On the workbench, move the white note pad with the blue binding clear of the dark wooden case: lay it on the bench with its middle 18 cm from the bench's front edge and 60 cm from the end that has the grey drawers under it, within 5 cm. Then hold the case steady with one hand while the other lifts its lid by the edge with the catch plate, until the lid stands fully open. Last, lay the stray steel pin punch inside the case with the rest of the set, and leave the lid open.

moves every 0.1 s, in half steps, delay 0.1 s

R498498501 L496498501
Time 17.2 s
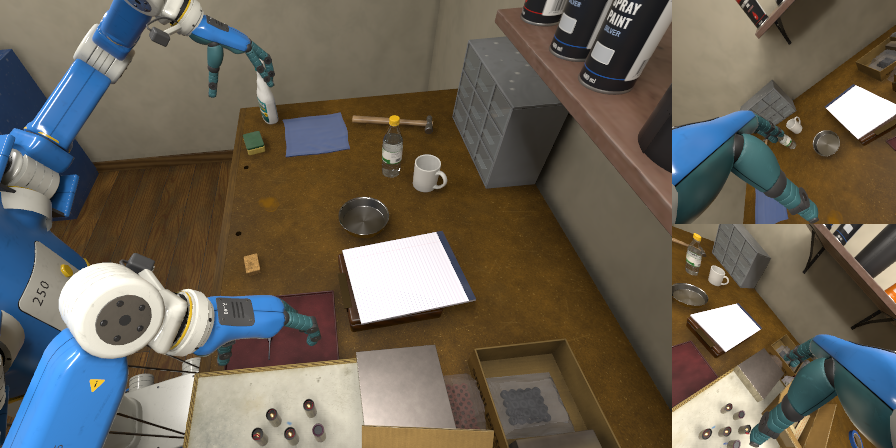C550 R468620304500600500596500528096t515488623i521606624m504606625e409612233 L446598431500600500404500472096t515512623i521394624m504394625e363593465

B504502498
B511507493
R499496503 L501498502 B517511489
B514509491
hold
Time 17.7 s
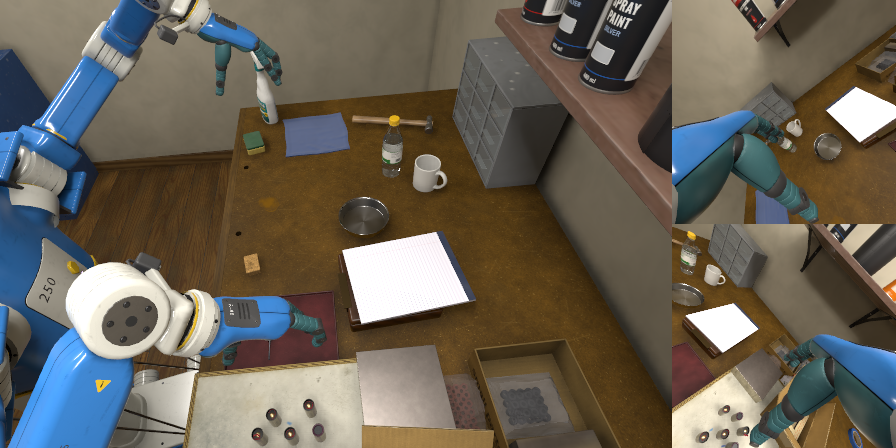C550 R471620304500600500596500526096t515488623i521606624m504606625e410612235 L451597432500600500404500474096t515512623i521394624m504394625e369593468

B502501499
hold
B502501499
B503502498
B504503497
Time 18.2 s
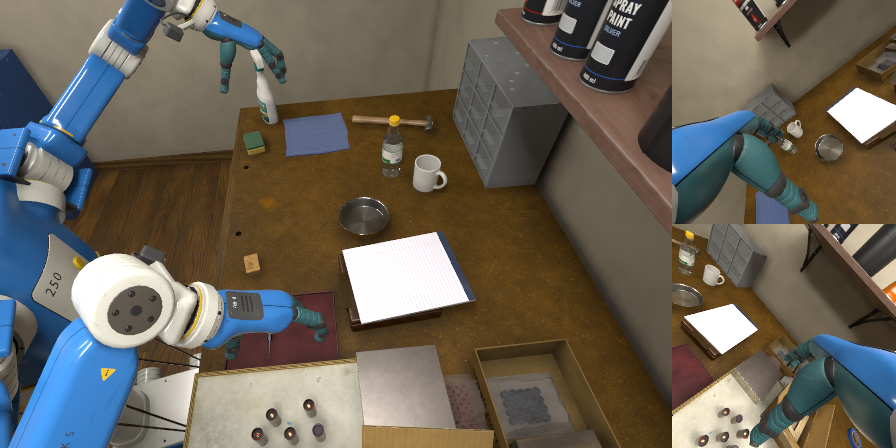C550 R471620305500600500597500526096t515488623i521606624m504606625e411612236 L452597432500600500403500474096t515512623i521394624m504394625e371593469

B504503497
B505503497
B506504497
B507504496
B507504495
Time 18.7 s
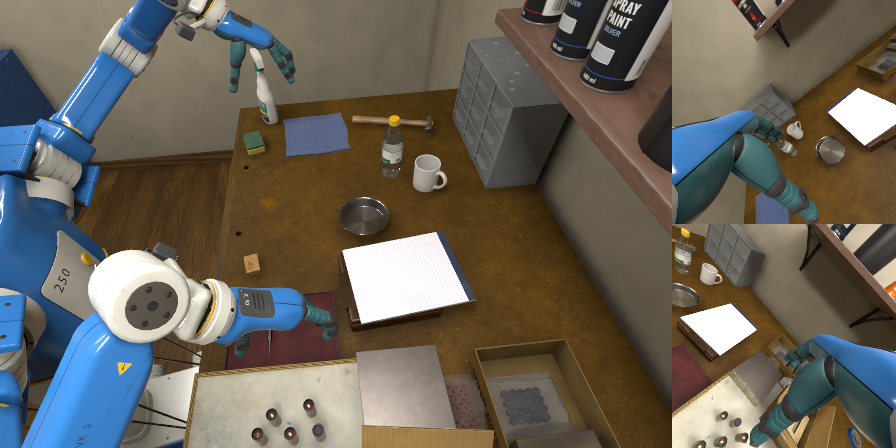C550 R474620306500600500597500525096t515488623i521606624m504606625e412612238 L456597434500600500403500475096t515512623i521394624m504394625e375593471

B507505495
B508505495
B509505495
B509505495
B509506494
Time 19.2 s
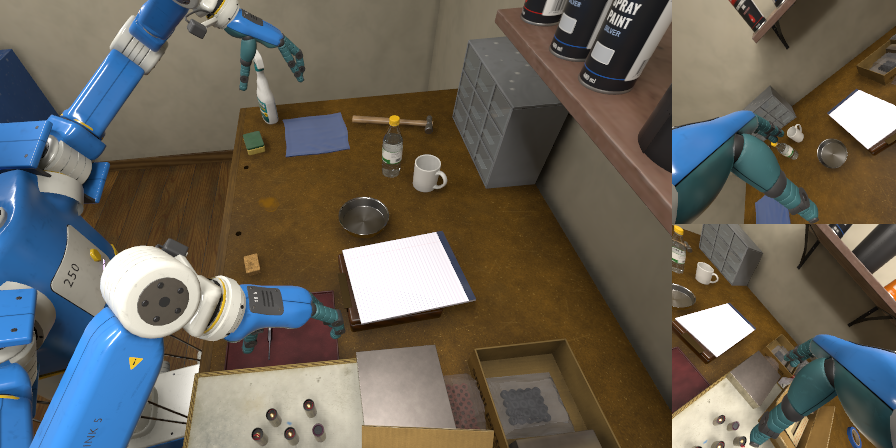C550 R476620307500600500597500523096t515488623i521606624m504606625e413612239 L461598435500600500403500477096t515512623i521394624m504394625e381593473

B509506494
B509506494
B509506494
B509506494
B509505494
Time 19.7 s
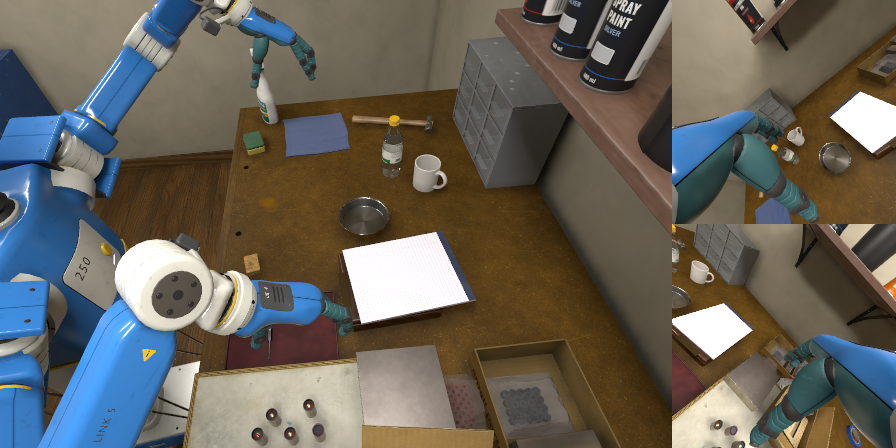C550 R479620308500600500598500521096t515488623i521606624m504606625e414612242 L467598436500600500402500479096t515512623i521394624m504394625e387593476

B509505495
R497498499 B509506495
B509506495
B508505495
B507504495
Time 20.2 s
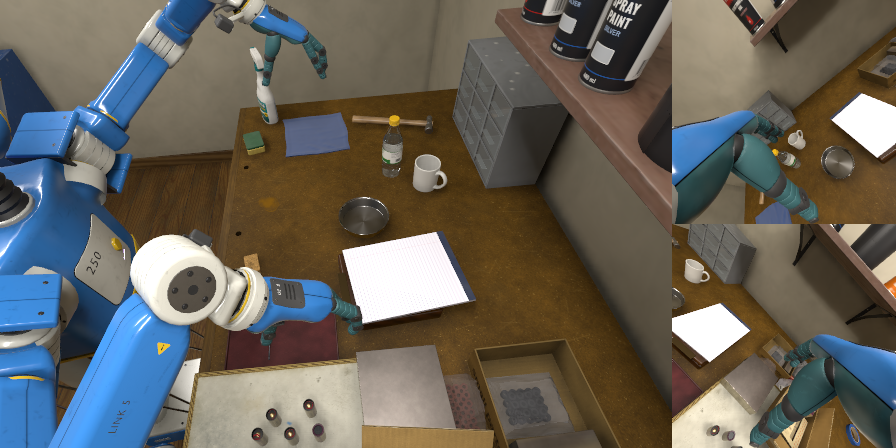C550 R482621309500600500598500519096t515488623i521606624m504606625e416612244 L473598438500600500402500481096t515512623i521394624m504394625e394593479

B507504495
B507504496
B506504496
B505503497
B504503497
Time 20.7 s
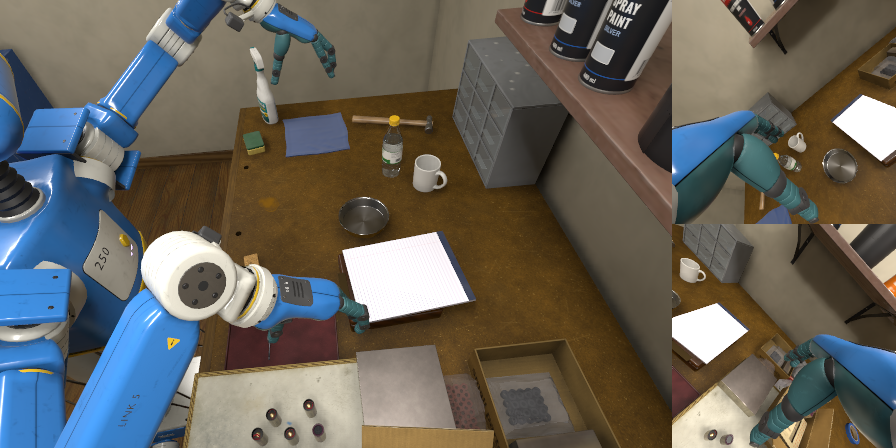C550 R484621310500600500598500517096t515488623i521606624m504606625e417612246 L477598438500600500402500483096t515512623i521394624m504394625e399593481

B504503497
B503502498
B502501499
B502501499
hold
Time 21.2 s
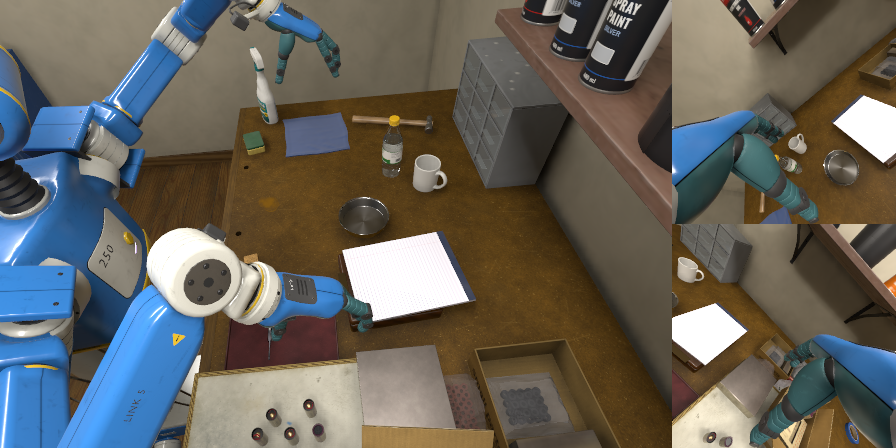C550 R486620310500600500599500516096t515488623i521606624m504606625e418612247 L479598439500600500401500483096t515512623i521394624m504394625e401593482

hold
hold
hold
hold
hold
hold
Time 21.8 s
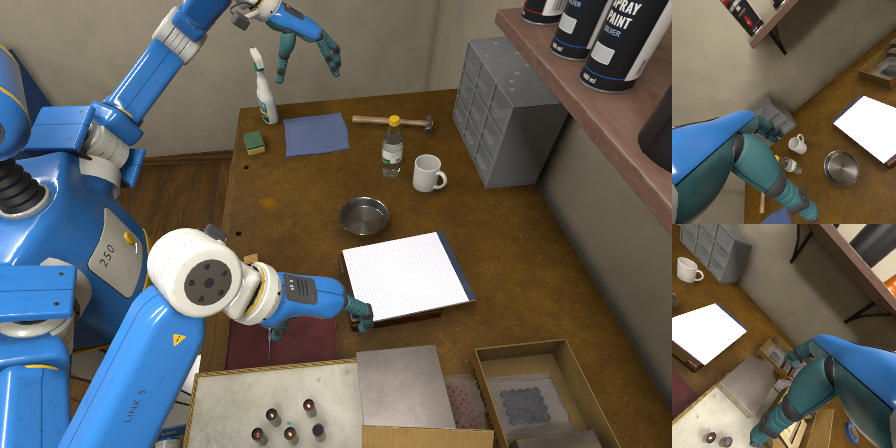C550 R486621310500600500599500516096t515488623i521606624m504606625e418612247 L480598439500600500401500484096t515512623i521394624m504394625e402593482

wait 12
R502504506 L502508499
R511514511 L509520495
R523530521502500499500 L520542490497498499500
R535544529503500501500 L531560486
R544558536504502500500 L540578482496498500500
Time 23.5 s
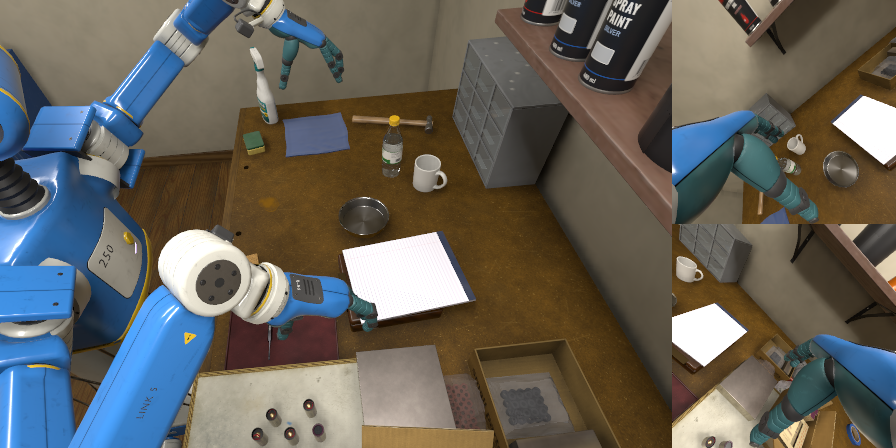C550 R488623312500600501599500516096t515488623i521606624m504606625e420614248 L481602437500600500401500483096t515512623i521394624m504394625e403595483

R552566544504502500500 L547590477496498500500
R552572546504502500500 L549596477495498498500
R553572548504500500500 L548598475495498498500
R552570546504500499500 L546598476495498498500e527542492
R555570547504500499500 L546598476e529540487
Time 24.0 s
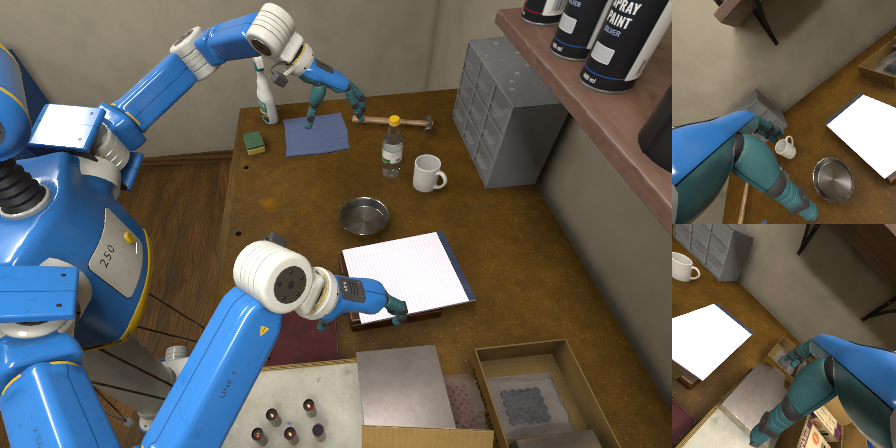C550 R501640322498600504599501515096t515488623i521606624m504606625e430624254 L493624432501600496402500481096t515512623i521394624m504394625e409605482

R555572547504502500500 L548596475495498498500
R554572545506502500500 L549598477
R554570545 L549598477495496498500
R552570546504500499500 L546596476495498498500
R552570546504500499500 L546594476495498498500
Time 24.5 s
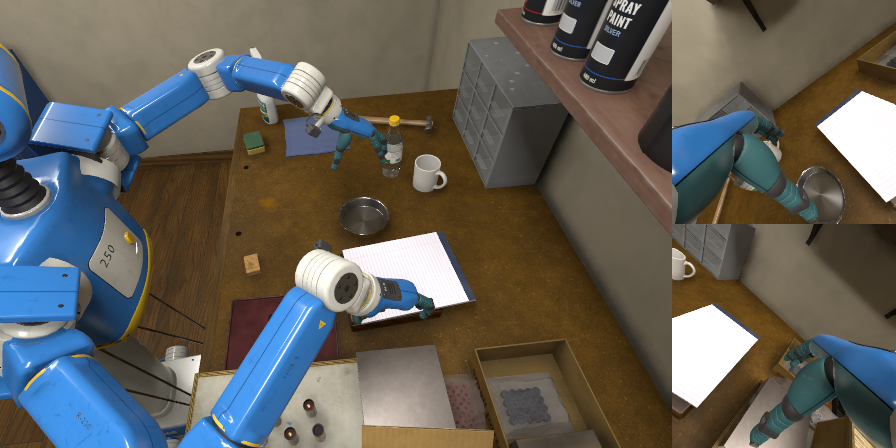C550 R516659333498600508599501514096t515488623i521606624m504606625e440634265 L506649425501600492402500480096t515512623i521394624m504394625e417616477

R552570546506502498500 L547596477495498498500e534546465
R554570545506502498500 L549596477
R553568544504502500500 L546594476497498497500
R548562541504502500500e523522560 L543586477497496497500
R539550534 L534570482497496497500
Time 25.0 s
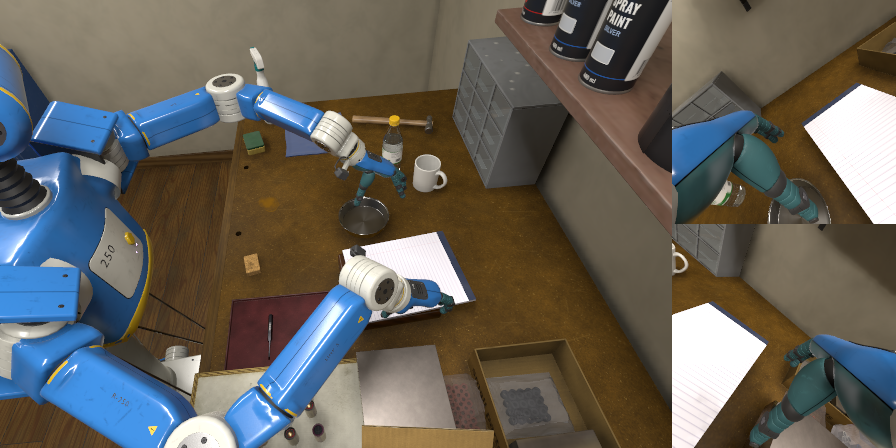C550 R530677345498599512599501514096t515488623i521606624m504606625e447644278 L518674419502599489402499478096t515512623i521394624m504394625e425628469

R527534524 L523550489497498497500
R515520516501500497500 L514530492
R505506509 L505512496
hold
hold
